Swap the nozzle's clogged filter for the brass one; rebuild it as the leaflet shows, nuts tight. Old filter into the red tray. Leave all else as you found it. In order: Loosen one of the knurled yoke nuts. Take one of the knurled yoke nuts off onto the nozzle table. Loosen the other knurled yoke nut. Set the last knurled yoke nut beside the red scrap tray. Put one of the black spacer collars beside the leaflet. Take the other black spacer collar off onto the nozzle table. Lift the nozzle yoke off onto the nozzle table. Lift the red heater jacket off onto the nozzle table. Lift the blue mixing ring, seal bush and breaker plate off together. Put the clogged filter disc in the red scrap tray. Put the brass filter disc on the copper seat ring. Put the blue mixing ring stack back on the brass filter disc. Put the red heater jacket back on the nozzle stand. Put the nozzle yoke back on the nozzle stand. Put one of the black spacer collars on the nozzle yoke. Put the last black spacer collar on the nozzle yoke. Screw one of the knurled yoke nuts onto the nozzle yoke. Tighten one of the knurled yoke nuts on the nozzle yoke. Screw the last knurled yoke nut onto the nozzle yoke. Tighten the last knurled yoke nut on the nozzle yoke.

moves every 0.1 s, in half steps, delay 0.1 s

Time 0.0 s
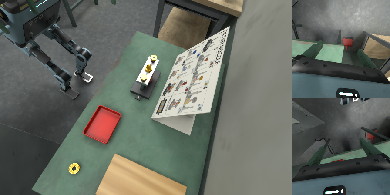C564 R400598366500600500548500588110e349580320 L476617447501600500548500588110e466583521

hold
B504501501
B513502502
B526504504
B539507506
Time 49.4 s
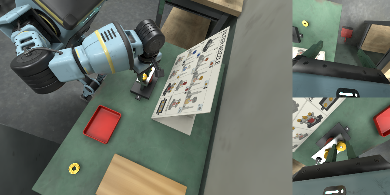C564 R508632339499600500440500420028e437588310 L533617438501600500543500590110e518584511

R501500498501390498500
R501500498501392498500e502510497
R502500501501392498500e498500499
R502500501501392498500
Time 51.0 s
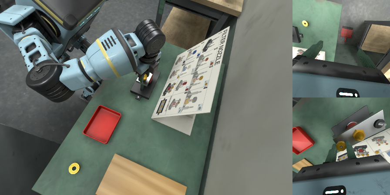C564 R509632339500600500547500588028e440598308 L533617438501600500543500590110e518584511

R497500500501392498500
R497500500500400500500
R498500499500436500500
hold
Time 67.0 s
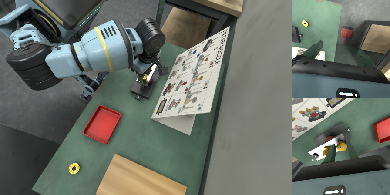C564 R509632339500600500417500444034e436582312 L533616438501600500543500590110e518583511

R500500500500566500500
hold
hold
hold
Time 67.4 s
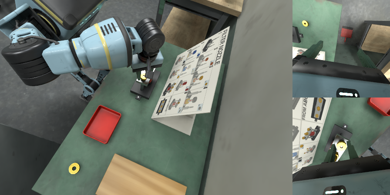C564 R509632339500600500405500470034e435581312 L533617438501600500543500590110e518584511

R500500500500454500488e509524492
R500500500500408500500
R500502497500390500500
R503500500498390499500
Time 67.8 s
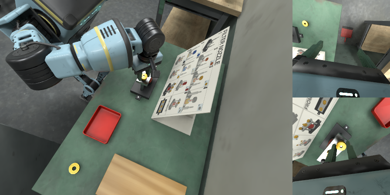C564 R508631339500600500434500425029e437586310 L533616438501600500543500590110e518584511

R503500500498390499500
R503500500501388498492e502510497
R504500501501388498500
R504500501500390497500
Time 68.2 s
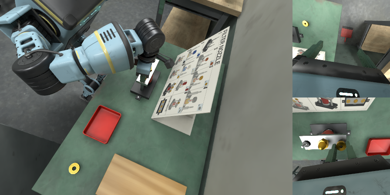C564 R508631339499600500512500401029e438589310 L533616438501600500543500590110e518584511

R504500501501392498500e503504500
R503498502501394498500
R503498502500392497500
R503498502501390498500
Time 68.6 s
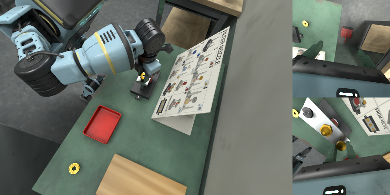C564 R508631339499600500574500433029e438591309 L533616438501600500543500590110e518584511

R502498504501390498500e506510499
R502498504500390497500
R502498504501390498500
R502498504501388498500
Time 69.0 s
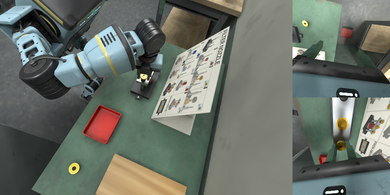C564 R509631339500600500598500520029e439594309 L533617438501600500543500590110e518584511

R500498503500388500500e504506501
R500498503500390500500
R500498503500390500500
R499498502500390500500
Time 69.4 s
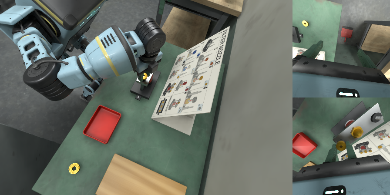C564 R509631339500600500550500586029e440596308 L533617438501600500543500590110e518584511

R499498502500390500500e503508500
R499500502500394500500
R499500502500432500500
R500500500500474500500
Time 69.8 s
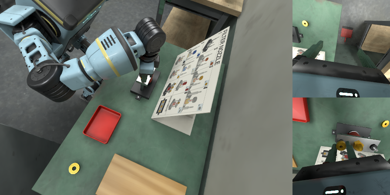C564 R509631339500600500485500599029e441598308 L533617438501600500543500590110e518584511

hold
hold
R500480500
R496460499500504500500
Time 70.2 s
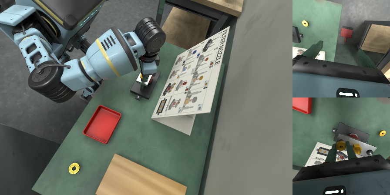C564 R509629339500600500480500598029e441598309 L533617438501600500543500590110e518584511

R480446493500526500500
R462442481500552500500e467464490
R439458469500576500500
R422486461500590500500
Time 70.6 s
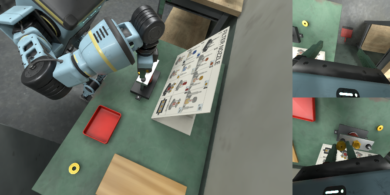C564 R503619336500600500508500600029e434592306 L533616438501600500543500590110e518584511

R420520460500596500500
R427546465502598501500e417520457
R440568470502600501500e427526465
R452580477502600501500e437534470
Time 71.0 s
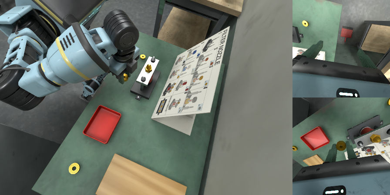C564 R486625328500600500572500569029e417596297 L533617438500600500543500590110e518584511

R465590483502598501500e454536478
R474596488500598500500e465536483
R483596492500598500500e472536487
R489592494500592500500e482528491
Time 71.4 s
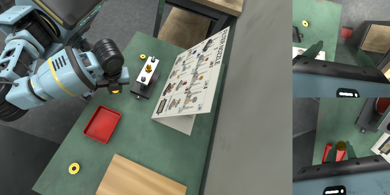C564 R479648324500600500600500492029e408604293 L533617438501600500543500590110e518584511

R495578496500564500500
R498560499500532500500
R500542500500512500500
R500526500
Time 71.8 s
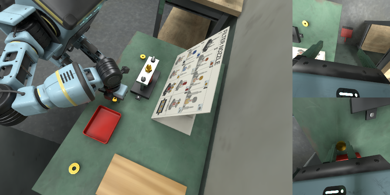C564 R478661324500600500593500462029e407609292 L533617438501600500543500590110e518584511

R500512500
hold
hold
R500500500500500500500
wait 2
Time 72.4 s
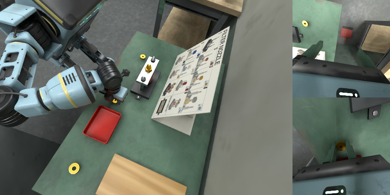C564 R478663324500600500592500461029e407609292 L533617438501600500543500590110e518584511

hold
R500500500500500500513
hold
hold
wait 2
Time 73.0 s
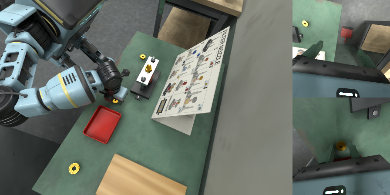C564 R478663324500600500592500461042e407609292 L533617438501600500543500590110e518584511

R500486500
R500468500
R505446504500498500500
R509428504500498500496
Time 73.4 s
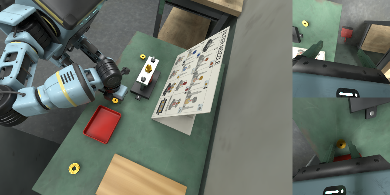C564 R478656324500600500592500462042e407607292 L533617438501600500543500590110e518584511

R520418510
R531416516e540458517
R543420523e550456523
R552424527e558456529
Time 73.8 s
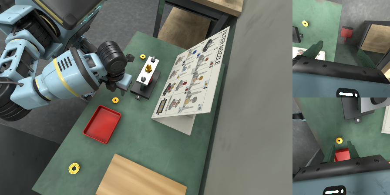C564 R485638327500600500592500462038e415599296 L533617438501600500543500590110e518584511

R560436530
R566442532
R572460534
R573482535
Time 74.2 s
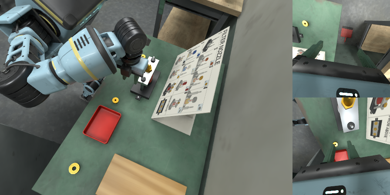C564 R499626335500600500592500462038e430591304 L533616438501600500543500590110e518584511

R560516527500500500500
R540544517
R518550509
R505542504
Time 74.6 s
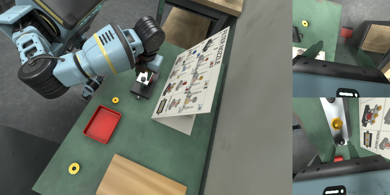C564 R508633339499600500592500462038e439594308 L533617438501600500543500590110e518584511

R500524500
hold
hold
R500502500500500500475
Re497494500
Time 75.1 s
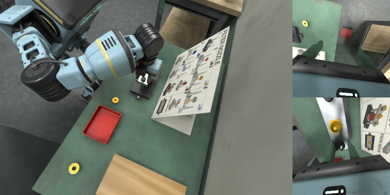C564 R508635339500600500592500462031e439595308 L533617438501600500543500590110e518584511

hold
hold
hold
hold
R500486500500500500490
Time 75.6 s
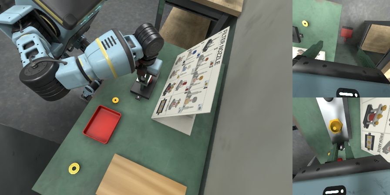C564 R508635339500600500592500462021e438594308 L533617438501600500543500590110e518584511

R500472500
R500458500
R500456497
R500472487
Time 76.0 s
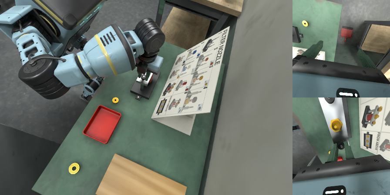C564 R508629339500600500592500462021e439591309 L533617438501600500543500590110e518584511

R498496473
R493522452
R493544437
R493560430
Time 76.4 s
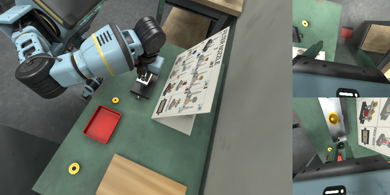C564 R507631329500600500592500462021e435594306 L533617438501600500543500590110e518584511

R495566431
R493570432e477530478
R492572434e476530479
R493572437e479532482
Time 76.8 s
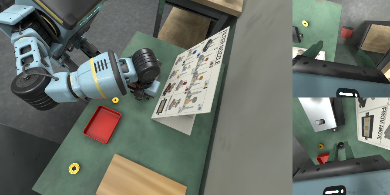C564 R506644316500600500592500462021e430602301 L533617438501600500543500590110e518584511

R495574444
R497564458
R496552475
R498536489
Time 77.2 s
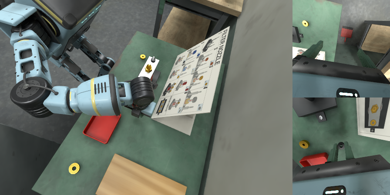C564 R505659305500600500592500462021e428608298 L533617438501600500543500590110e518583511

R500524497
R500512500
R500504500
hold
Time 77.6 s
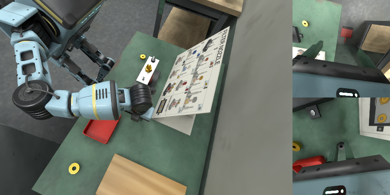C564 R505664305500600500592500462021e427610298 L533617438501600500543500590110e518583511

hold
R500500500
hold
hold
hold
R500500500500500500514
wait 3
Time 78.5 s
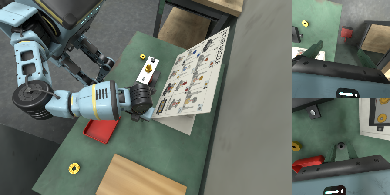C564 R505664305500600500592500462035e427610298 L533617438501600500543500590110e518583511

R500494500
R500482500
R500460503
R503434510
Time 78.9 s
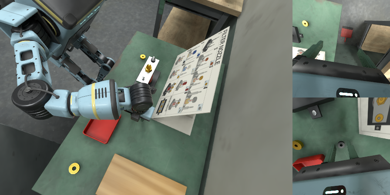C564 R505659305500600500592500462035e427608298 L533617438501600500543500590110e518583511

R504416521500500500503
R508412536
R513414550
R516420565
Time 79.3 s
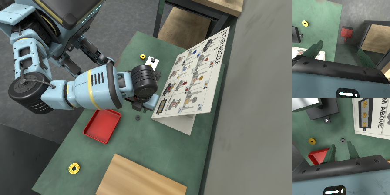C564 R507641312500600500592500462038e431600301 L533617438501600500543500590110e518583511

R517428573e530458530
R520438580e533458535
R521446586
R521456591
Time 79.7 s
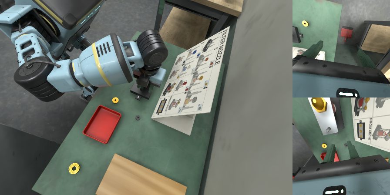C564 R511626330500600499592500462038e439591309 L533617438501600500543500590110e518583511

R523464592
R522474597
R524488598
R525506599
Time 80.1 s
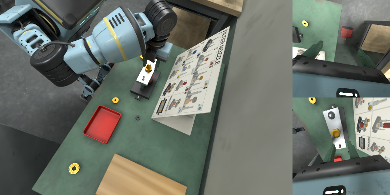C564 R516621354500600499592500462038e448587319 L533617438501600500543500590110e518583511

R521528588e535500539
R516556565e526514522
R509566537
R504554515
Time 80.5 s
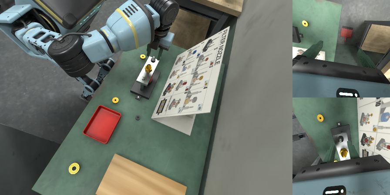C564 R519632366500600499592500462038e454590325 L533617438501600500543500590110e518583511

R502534504
R500514500
hold
hold
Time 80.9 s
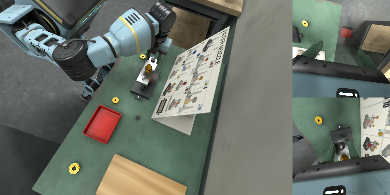C564 R519635366500600500592500462038e455592324 L533617438501600500543500590110e518583511

R500500500500500500475
hold
hold
hold
